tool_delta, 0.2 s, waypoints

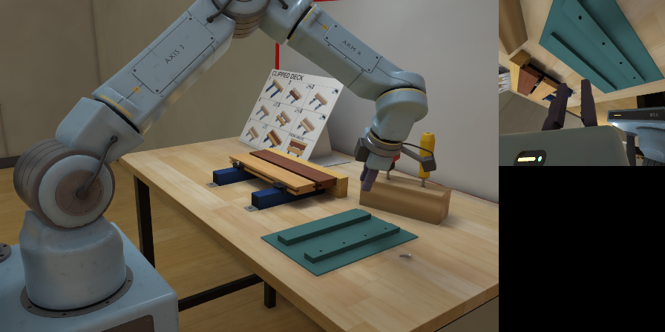R 234 307 839, -15 93 33, -9 32 -94, 21. Base. Camera 431, 0 31 95, 100 0 0

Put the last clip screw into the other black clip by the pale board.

R532535499489489510500 B500500500
